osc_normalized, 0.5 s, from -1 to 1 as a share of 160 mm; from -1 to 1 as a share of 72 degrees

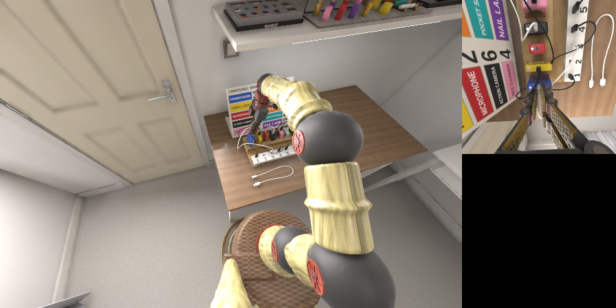R 585 80 151, -3 11 -99, -96 -26 0, 6. Base. Camera 39 192 815, 51 0 -86, 1 -100 0

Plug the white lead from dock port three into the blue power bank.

[0.014, 0.002, 0.077, 0.000, 0.000, 0.000, 1.00, 0.000, 0.000, 0.000]
